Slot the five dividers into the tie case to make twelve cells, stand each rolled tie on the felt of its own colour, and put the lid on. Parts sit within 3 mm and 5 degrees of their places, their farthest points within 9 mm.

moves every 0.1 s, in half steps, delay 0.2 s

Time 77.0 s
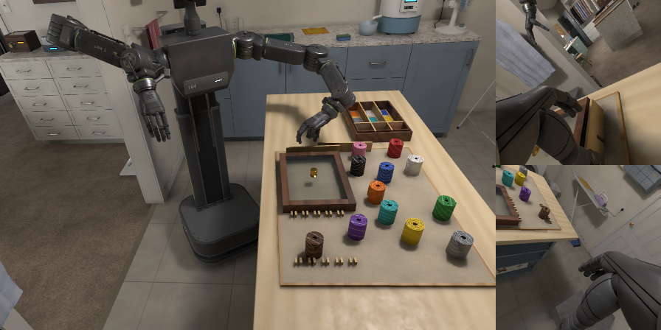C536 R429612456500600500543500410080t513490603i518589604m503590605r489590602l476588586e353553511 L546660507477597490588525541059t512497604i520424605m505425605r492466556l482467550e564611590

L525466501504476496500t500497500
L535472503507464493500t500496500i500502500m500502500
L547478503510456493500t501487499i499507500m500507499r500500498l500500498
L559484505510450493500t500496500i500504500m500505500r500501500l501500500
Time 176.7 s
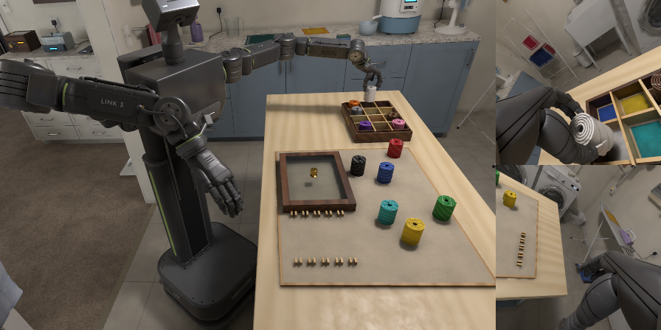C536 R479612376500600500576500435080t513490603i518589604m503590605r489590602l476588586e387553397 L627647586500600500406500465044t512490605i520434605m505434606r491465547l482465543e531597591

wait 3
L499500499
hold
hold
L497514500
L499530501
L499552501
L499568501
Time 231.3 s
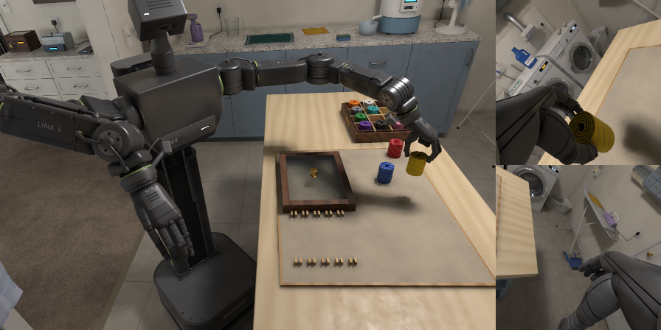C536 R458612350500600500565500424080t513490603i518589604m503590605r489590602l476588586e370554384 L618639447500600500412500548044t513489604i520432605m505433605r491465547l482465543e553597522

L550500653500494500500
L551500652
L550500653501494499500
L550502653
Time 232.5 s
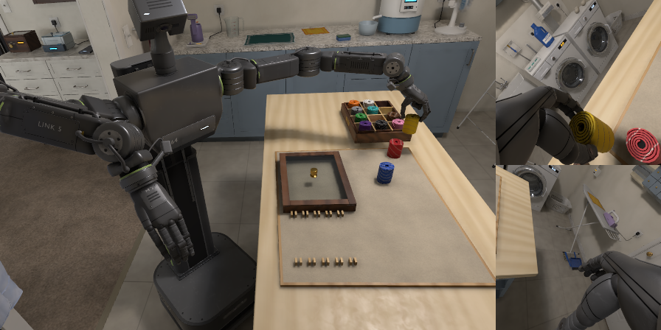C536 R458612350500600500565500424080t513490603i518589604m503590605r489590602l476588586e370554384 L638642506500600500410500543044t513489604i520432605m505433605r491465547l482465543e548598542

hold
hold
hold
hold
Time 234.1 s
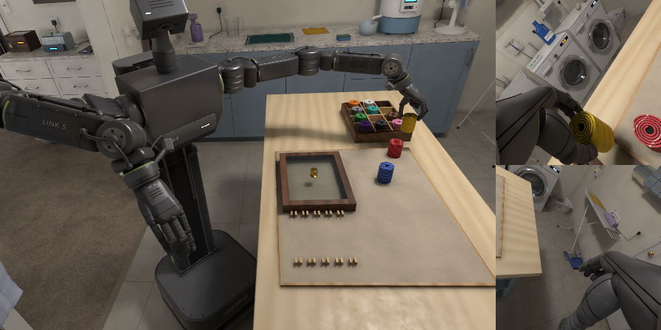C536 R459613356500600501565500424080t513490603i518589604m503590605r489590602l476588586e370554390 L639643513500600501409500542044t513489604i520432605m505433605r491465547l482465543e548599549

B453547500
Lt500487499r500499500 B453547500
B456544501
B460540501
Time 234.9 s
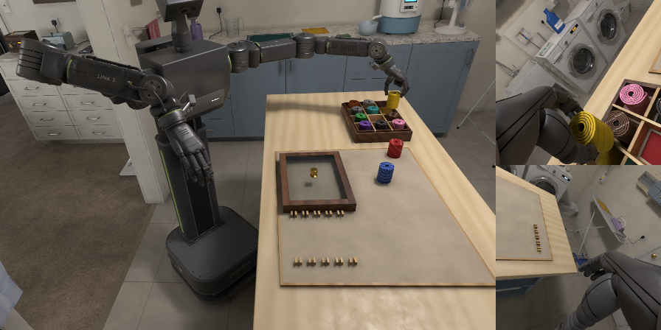C536 R463612408500600500565500424080t513490603i518589604m503590605r489590602l476588586e375554442 L643644565500600500409500542044t512489605i520433605m505433605r492464547l482465543e552599600

hold
hold
hold
hold
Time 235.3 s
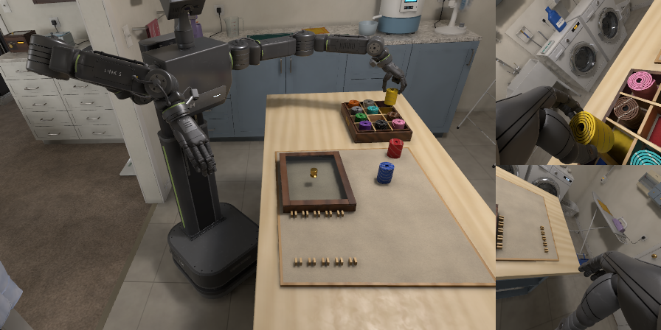C536 R463612411500600500566500424080t513490603i518589604m503590605r489590602l476588586e375554444 L643644568500600500409500542044t512489605i520433605m505433605r492464547l482465543e552599603

hold
hold
hold
L496516501
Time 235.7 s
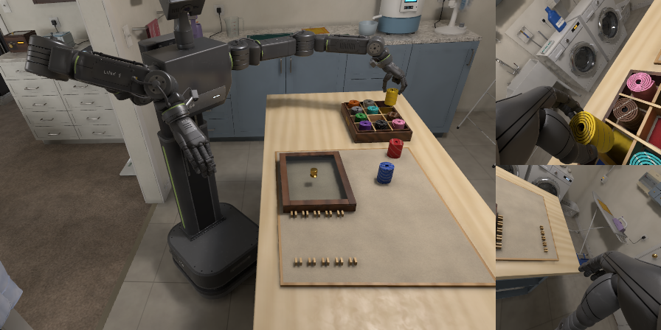C536 R463612411500600500566500424080t513490603i518589604m503590605r489590602l476588586e375554444 L643644569500600500409500542044t512489605i520433605m505433605r492464547l482465543e552599603

L494534503
L494562503
L494580503
L496586501
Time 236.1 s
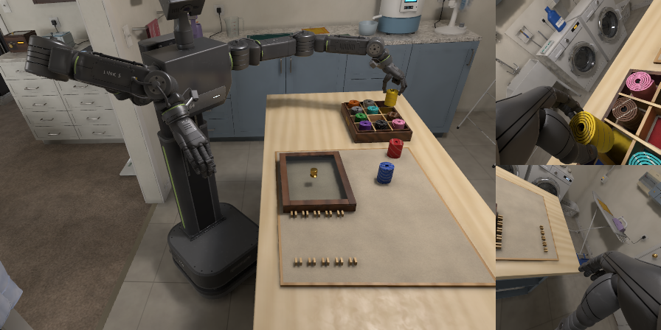C536 R463612411500600500566500424080t513490603i518589604m503590605r489590602l476588586e375554444 L643646568500600500409500542044t512489605i520433605m505433605r492464547l482465543e552600603

L497580503
L497564503
L497548503t501490499i499505500m500505499
L499530501t500497500i500502500m500502500
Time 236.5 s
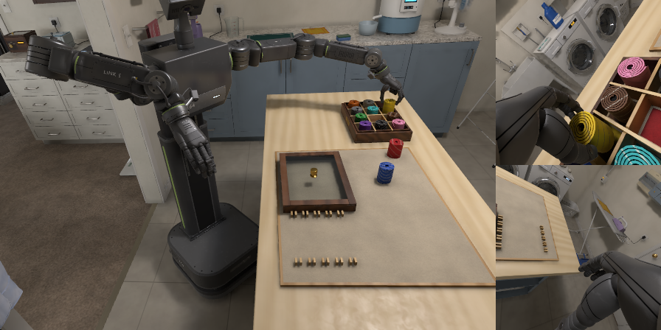C536 R463612411500600500566500424080t513490603i518589604m503590605r489590602l476588586e375554444 L643658568500600500409500542044t512489605i520433605m505433605r492464547l482465543e552603601

Lt500501500i500499500m500499500
L499508501t500501500i500499500m500499500
Lt500502500i500498500m500498500
Lt500502500i500497500m500497500
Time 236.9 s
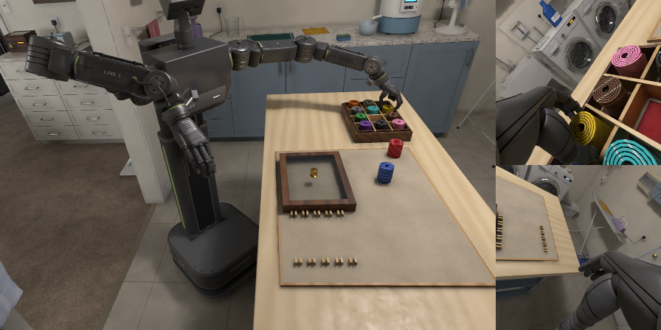C536 R463612411500600500566500424080t513490603i518589604m503590605r489590602l476588586e375554444 L643663569500600500409500542046t512491605i520431605m505433605r492464547l482465543e553604601

Lt500504500i500496500m500496500
Lt500503500i500497500r500500501l500501502
Lt500501500i500499500r500503503
L497498500m500499500r500502505l500502505
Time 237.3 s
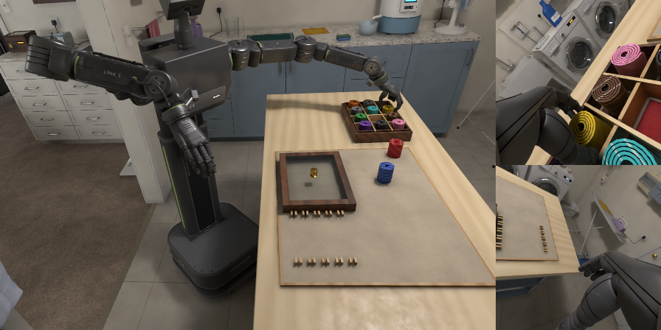C536 R463612411500600500566500424080t513490603i518589604m503590605r489590602l476588586e375554444 L643663569500600500409500542054t512494605i520427605m505429605r492464547l482465543e553604601

L497484500r500501503l500500503
L496468496r500500502l500500502
L492448477r500500502l501500501
L486436453500502500500m500499500l501500501
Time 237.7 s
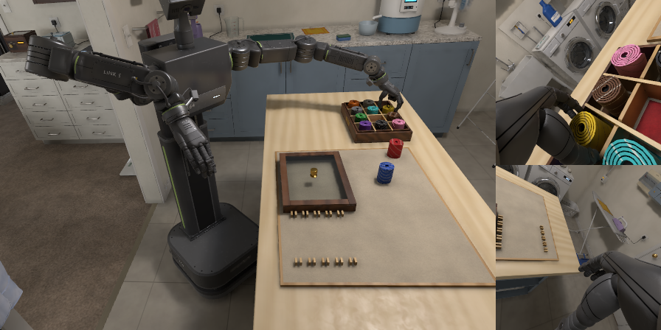C536 R463612411500600500566500424080t513490603i518589604m503590605r489590602l476588586e375554444 L643662569500600500409500542054t512494605i520427605m505428605r492466552l481466547e553604601

L479438419500504500500r500500502l500500501
L472450390500506500500t500501500i500499500r500500502l500500501
L465468369500506500500l500500501
L463482357500506500500m500499500l500500501
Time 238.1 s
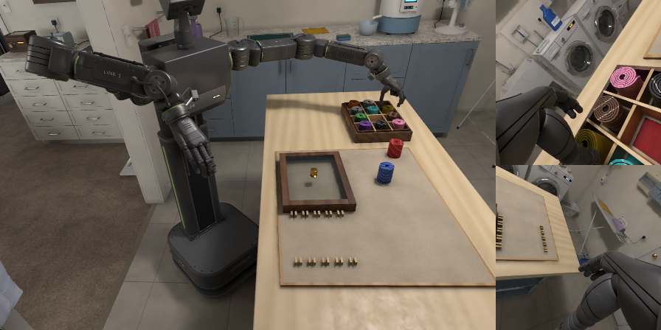C536 R463612411500600500565500424080t513490603i518589604m503590605r489590602l476588586e375554444 L640653559500600501410500543054t512494605i520427605m505427605r492466554l482467548e553601601

L462492353500508500500r500500501e520496446
L463498351l500500501
L462500353499508499500
L462500353499508499500i500499500l501501501
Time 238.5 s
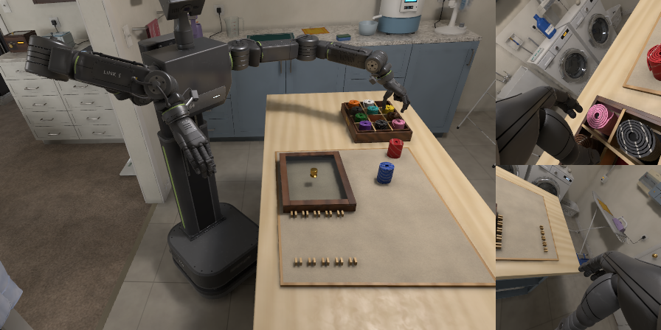C536 R463612411500600500565500424080t513490603i518589604m503590605r489590602l476588586e375554444 L635651537500600501411500546056t512495605i520427605m505426605r492466555l482467549e556601594

L460502351
L462506353500506500500t500501500m500499500
L465512366500506500500
L469518384500506500500
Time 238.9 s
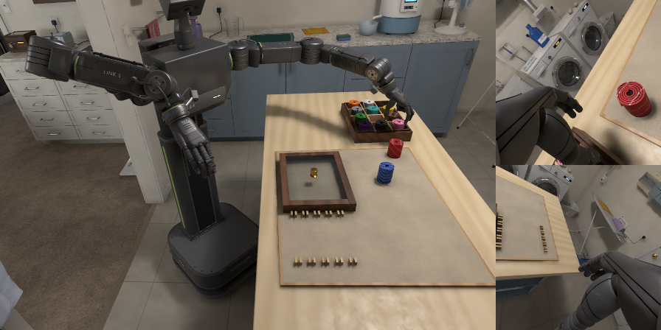C536 R463612411500600500565500424080t513490603i518589604m503590605r489590602l476588586e375554444 L630651515500600501413500549056t512495605i520426605m505426605r492466556l482467550e558602581

L476524416500506500500
L485528446
L490524471
L495516488497502500500
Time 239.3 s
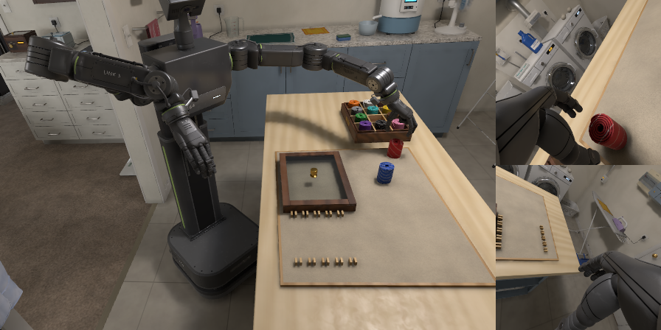C536 R463612411500600500566500424080t513490603i518589604m503590605r489590602l476588586e375554444 L626654500500600501414500552057t512496605i520426605m505425605r492466556l482467550e559604570

hold
hold
L499500501
hold
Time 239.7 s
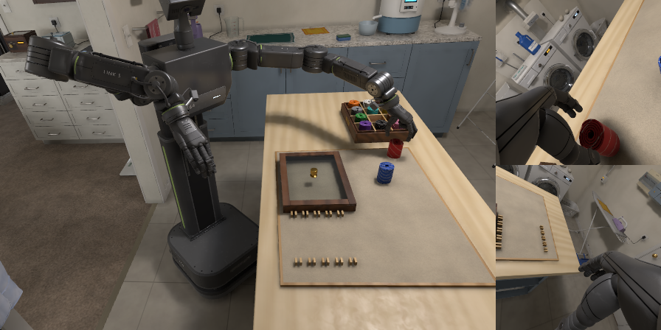C536 R463612411500600500566500424080t513490603i518589604m503590605r489590602l476588586e375554444 L625656498500600500415500552057t512496605i520426605m505425605r492466556l482467550e559605569

L499502501
L498510504
L498522507
L498530507e499504501
L498536504t500498500i500503500m500503500
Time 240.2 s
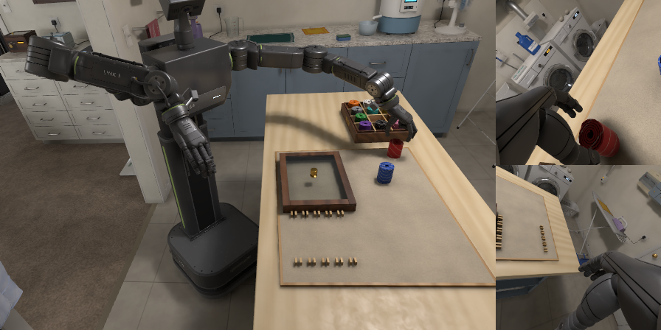C536 R463612411500600500565500424080t513490603i518589604m503590605r489590602l476588586e375554444 L625656498500600500415500552057t512496605i520426605m505425605r492466556l482467550e559605569

L500534503t500496500i500505500m500505500
L499530501m500505500
Lt500496500i500505500m500505500
Lt500496500i500505500m500505500
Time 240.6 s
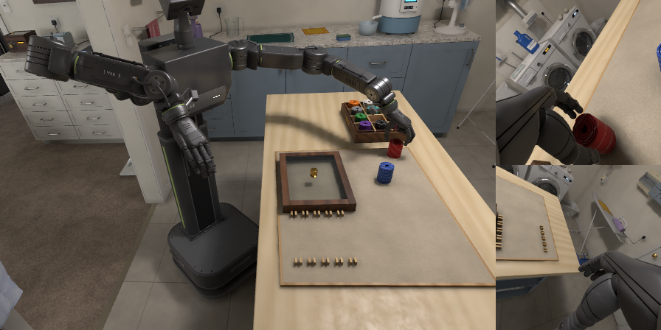C536 R463612411500600500566500424080t513490603i518589604m503590605r489590602l476588586e375554444 L626662499500600500415500552050t512493605i520430605m505430605r492466556l482467550e559607569

L499504501i500505500m500505500
Lt501500500i500501500m500501500
Lt501495500i499502500m500502500r500500499l500500499
Lt501489499i499504499m500503499r500500498l500500498
Lt500487499i499505500m500505499r500500497
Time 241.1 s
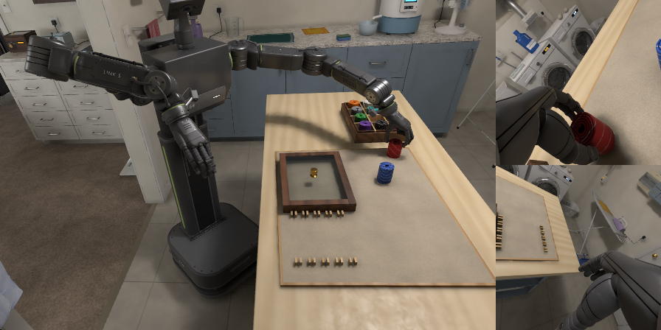C536 R463612411500600500566500424080t513490603i518589604m503590605r489590602l476588586e375554444 L626663499500600500415500552046t513492605i520433605m505433605r492466556l482467550e559607568

Ll501500498
Lt500487499i500507500m500507499r500500498l501499498
Li500507499r500500498
L499494501r500500498l500500498
L499478501r500500498l500500498
L497454506
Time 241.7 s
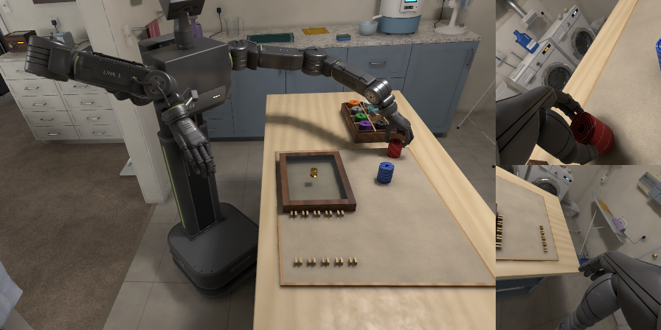C536 R463612411500600500566500424080t513490603i518589604m503590605r489590602l476588586e375554444 L626663499500600500415500552044t512490605i520434606m505433605r492466552l483467547e559607568

L498426513t501487498r500500498l500500498
L499408534500502500500
L498400562500504500500
L498412595500506500500i499506499r500499499l500499499
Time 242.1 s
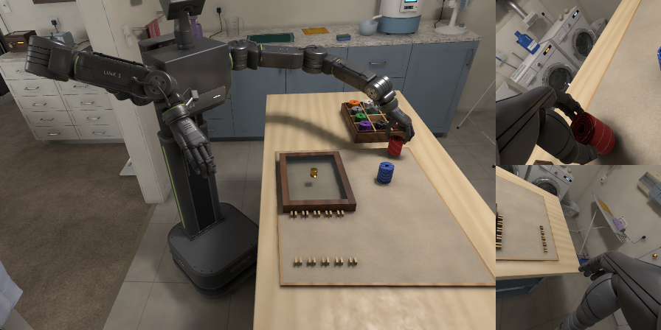C536 R463612411500600500566500424080t513490603i518589604m503590605r489590602l476588586e375554444 L626656499500600500415500552044t512490605i521434605m505433605r492466550l482467544e559604571

L497432620500508500500
L496460640501510501500
L497478650501510501500
L497492653501510501500r499499499l500499499
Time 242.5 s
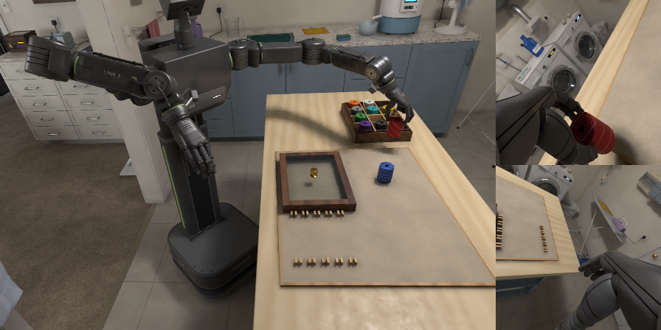C536 R463612411500600500566500424080t513490603i518589604m503590605r489590602l476588586e375554444 L626643513501600500416501555044t512490604i520434605m505433605r492466548l482466543e558600586

L497500653500510500500
L496508646500508500500
L498514633500508500500
L497520606500508500500
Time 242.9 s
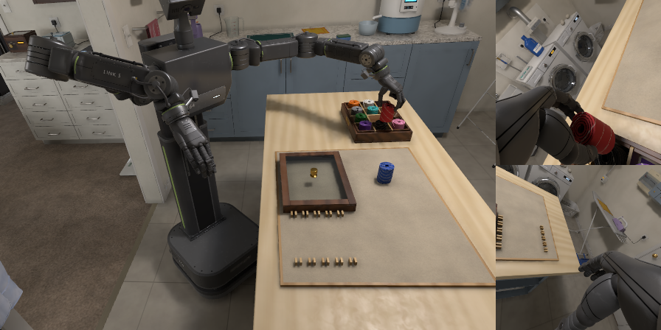C536 R463612411500600500566500424080t513490603i518589604m503590605r489590602l476588586e375554444 L626642532500600500419500559044t512490604i520434605m505433605r491465548l482465543e554599599

L497526573500508500500
L497526544
hold
L498510510
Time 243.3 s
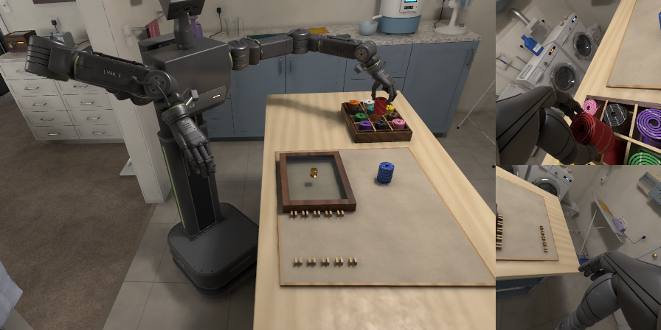C536 R463612411500600500566500424080t513490603i518589604m503590605r489590602l476588586e375554444 L625645551500600500422500563044t512490604i520434605m505433605r491465547l482465542e548598611

hold
hold
hold
L500514500
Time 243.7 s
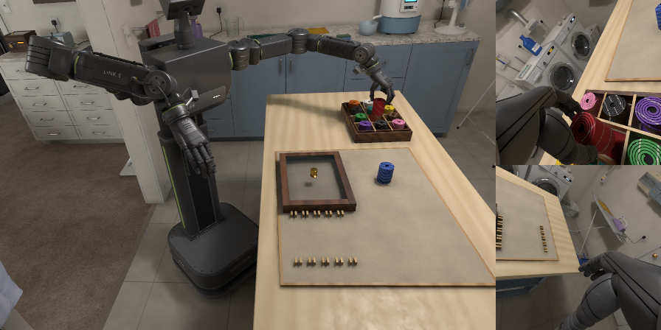C536 R463612411500600500566500424080t513490603i518589604m503590605r489590602l476588586e375554444 L625646553500600500422500563044t512490604i520434605m505433605r491465547l482465542e548598611

L500530500
L500554500
L500568500
L499574501
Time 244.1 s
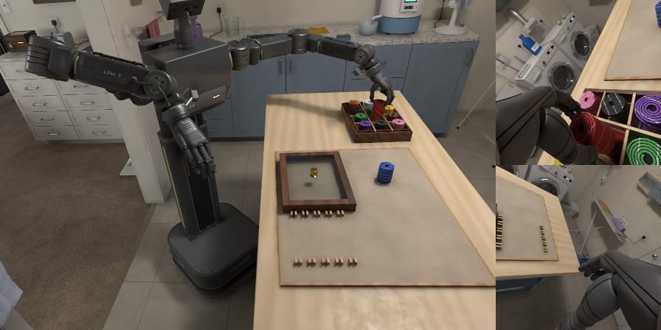C536 R463612411500600500566500424080t513490603i518589604m503590605r489590602l476588586e375554444 L626649552500600500422500563044t512490604i520434605m505433605r491465547l482465542e548599611

L499566501
L499554501
L499542501t501490500i499505500m500505499r500499500
L499526501t500497500i500502500m500502500
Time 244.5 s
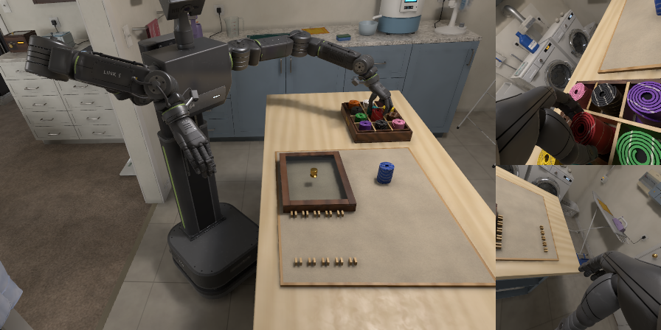C536 R463612411500600500566500424080t513490603i518589604m503590605r489590602l476588586e375554444 L626659552500600500423500563044t512490604i520434605m505433605r491465547l482465542e548600610

L499516501t500501500i500499500m500499500r500501500
Lt500501500m500498500r500501500
Lt500501500i500498500m500498500
Lt500502500i500497500m500497500
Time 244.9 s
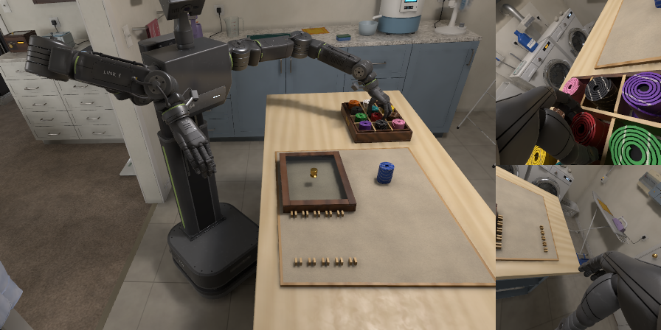C536 R463612411500600500566500424080t513490603i518589604m503590605r489590602l476588586e375554444 L626663552500600500422500563046t512492605i520433605m505433606r491465547l482465542e549602609

L499502501t500503500i500496500m500496500
Li500496500r500500501l500500501
Lt500501500r500501503l501502502
L499498501l500501503
L497484500r500501506l500501505
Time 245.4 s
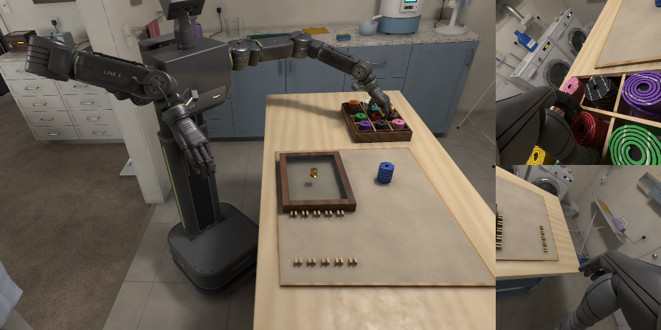C536 R463612411500600500566500424080t513490603i518589604m503590605r489590602l476588586e375554444 L626664552500600500422500563054t512495605i520428605m505428605r491465548l482465543e549602609

L496466493t500499500l500501504
L490444471
L484432441500498500500m500499500r500500502l501501502
Re500500500 L475438406500496500500e518488470
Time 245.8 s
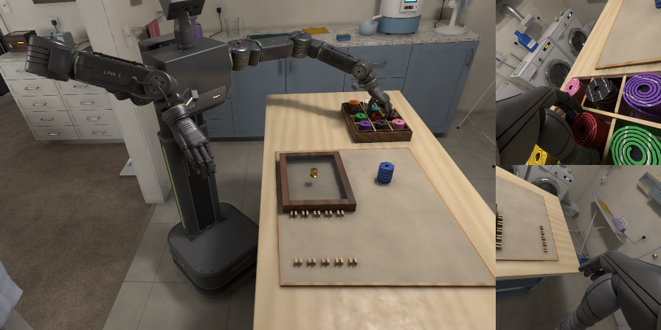C536 R463612411500600500566500424080t513490603i518589604m503590605r489590602l476588586e375554444 L626661552500600500422500563054t512494605i520428605m505428605r491467554l482467548e549601609

L469452376t500501500i499499500
L464470356500494500500
L462486347500494500500i500499500l500499501
L461494343500494500500
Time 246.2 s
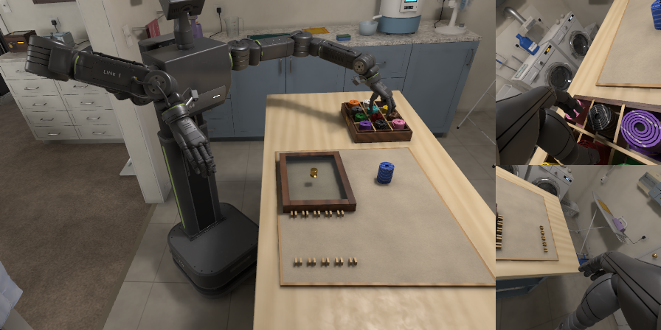C536 R463612411500600500565500424080t513490603i518589604m503590605r489590602l476588586e375554444 L622652538500600500421500562055t512494605i520427605m505427605r492467555l482468549e552600603

L459498341500494500500m500499500
L461498340500494500500
L461500340499494499500i500499500
L461500340499494499500e519500371
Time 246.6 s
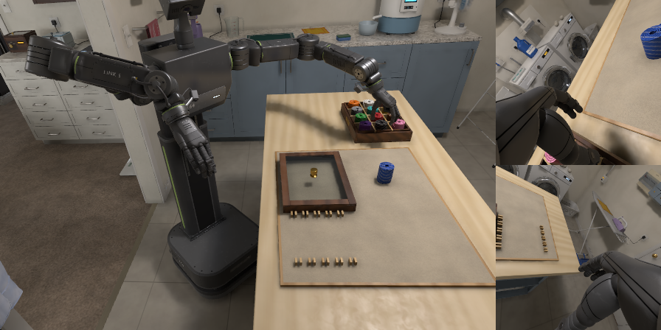C536 R463612411500600500565500424080t513490603i518589604m503590605r489590602l476588586e375554444 L618651518500600501420500560055t512495605i520427605m505427605r492467555l482467550e556601593

L459502341499494499500e511502365
L459502341499494499500e501500360
L459504344499494499500t500501500
L463510354499494499500
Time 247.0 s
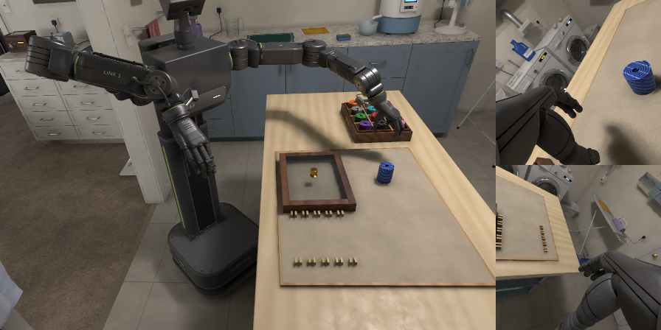C536 R463612411500600500565500424080t513490603i518589604m503590605r489590602l476588586e375554444 L611651490500600500418499557056t512495605i520426605m505426605r492467555l482467550e559602569

L465516371500494500500
L474526404
L481530436500496500500
L490526468499496499500
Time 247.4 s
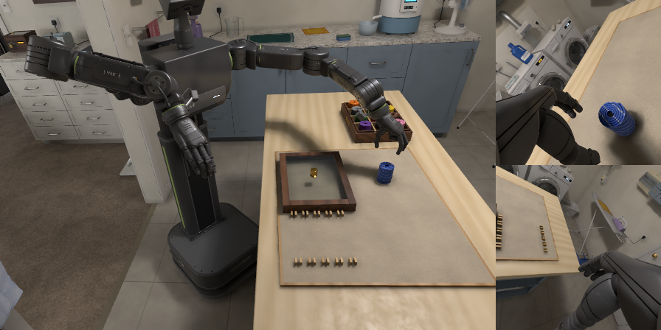C536 R463612411500600500565500424080t513490603i518589604m503590605r489590602l476588586e375553444 L606652469500600500416499554057t512496605i520426605m505426605r492467555l482467550e556603549

L495516486
L497508497
hold
hold
